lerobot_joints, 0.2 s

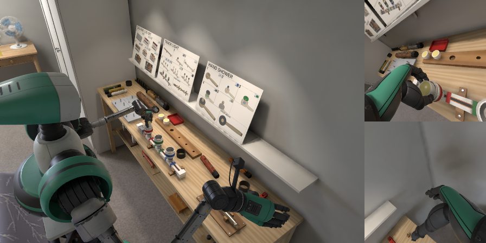R joints 14 42 27 115 27 -83 78, 500 -500 449, 73 26 -64, 34 -94 1, 96, tips 15 -12 123, 21 106 124, 4 106 125, -13 107 122, -28 104 102. L joints 24 37 -10 79 11 -73 50, 544 468 143, 0 0 -100, -70 -72 0, 35, tips 17 -22 124, 23 -71 125, 5 -73 125, -10 -40 61, -21 -40 55. Torso joints 395. Base. Camera 9 -760 1096, 45 68 -58, 84 -54 1
{"right_j1.pos": 14.2, "right_j2.pos": 42.1, "right_j3.pos": 26.8, "right_j4.pos": 115.3, "right_j5.pos": 27.3, "right_j6.pos": -82.7, "right_j7.pos": 78.2, "right_grip.pos": 100, "right_thumb_x.pos": 15.0, "right_thumb_y.pos": -12.1, "right_thumb_z.pos": 123.1, "right_index_x.pos": 21.1, "right_index_y.pos": 105.7, "right_index_z.pos": 124.2, "right_middle_x.pos": 4.0, "right_middle_y.pos": 106.4, "right_middle_z.pos": 125.3, "right_ring_x.pos": -12.5, "right_ring_y.pos": 106.8, "right_ring_z.pos": 121.6, "right_little_x.pos": -28.1, "right_little_y.pos": 104.4, "right_little_z.pos": 102.2, "left_j1.pos": 23.8, "left_j2.pos": 37.3, "left_j3.pos": -10.4, "left_j4.pos": 79.0, "left_j5.pos": 11.3, "left_j6.pos": -73.0, "left_j7.pos": 49.6, "left_grip.pos": 36, "left_thumb_x.pos": 16.8, "left_thumb_y.pos": -22.3, "left_thumb_z.pos": 124.4, "left_index_x.pos": 23.2, "left_index_y.pos": -71.1, "left_index_z.pos": 125.2, "left_middle_x.pos": 4.7, "left_middle_y.pos": -72.6, "left_middle_z.pos": 124.9, "left_ring_x.pos": -9.7, "left_ring_y.pos": -40.2, "left_ring_z.pos": 61.2, "left_little_x.pos": -20.6, "left_little_y.pos": -39.6, "left_little_z.pos": 55.3, "t1.pos": 395.1, "forward.pos": 0.0, "left.pos": 0.0, "turn_left.pos": 0.0}

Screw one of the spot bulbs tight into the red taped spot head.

{"right_j1.pos": 14.3, "right_j2.pos": 42.2, "right_j3.pos": 26.5, "right_j4.pos": 115.2, "right_j5.pos": 27.1, "right_j6.pos": -82.7, "right_j7.pos": 78.3, "right_grip.pos": 100, "right_thumb_x.pos": 14.9, "right_thumb_y.pos": -12.0, "right_thumb_z.pos": 123.1, "right_index_x.pos": 21.1, "right_index_y.pos": 105.6, "right_index_z.pos": 124.2, "right_middle_x.pos": 3.9, "right_middle_y.pos": 106.3, "right_middle_z.pos": 125.3, "right_ring_x.pos": -12.6, "right_ring_y.pos": 106.7, "right_ring_z.pos": 121.6, "right_little_x.pos": -28.1, "right_little_y.pos": 104.3, "right_little_z.pos": 102.2, "left_j1.pos": 20.1, "left_j2.pos": 43.9, "left_j3.pos": -9.2, "left_j4.pos": 78.9, "left_j5.pos": 31.6, "left_j6.pos": -59.7, "left_j7.pos": 22.1, "left_grip.pos": 20, "left_thumb_x.pos": 19.7, "left_thumb_y.pos": -64.4, "left_thumb_z.pos": 106.3, "left_index_x.pos": 20.9, "left_index_y.pos": -49.3, "left_index_z.pos": 118.5, "left_middle_x.pos": 5.1, "left_middle_y.pos": -51.3, "left_middle_z.pos": 116.3, "left_ring_x.pos": -9.7, "left_ring_y.pos": -40.1, "left_ring_z.pos": 59.1, "left_little_x.pos": -20.6, "left_little_y.pos": -39.3, "left_little_z.pos": 53.6, "t1.pos": 395.1, "forward.pos": 0.0, "left.pos": 0.1, "turn_left.pos": 0.0}
